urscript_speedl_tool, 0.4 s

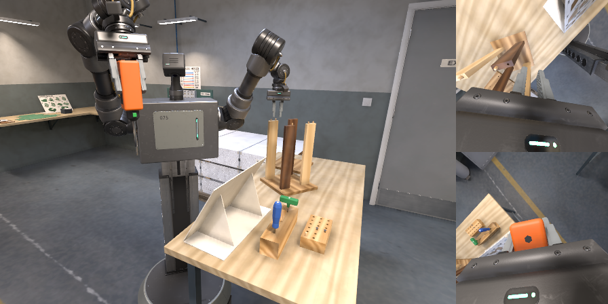R -219 33 583, 23 90 -37, -85 0 -52, 42. L 250 200 1268, 0 100 0, -100 0 7, 21. Base. Camera 636, 0 30 95, 100 -1 0

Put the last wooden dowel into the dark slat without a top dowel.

speedl(in_tool([0.000, 0.000, 0.000, 0.00, 0.00, 0.00]), a=5) # right
rq_move(181) # right
speedl(in_tool([0.222, -0.077, 0.061, 0.00, 0.01, 0.41]), a=5) # left
rq_move(206) # left
set_base([0.000, 0.000, 0.000])
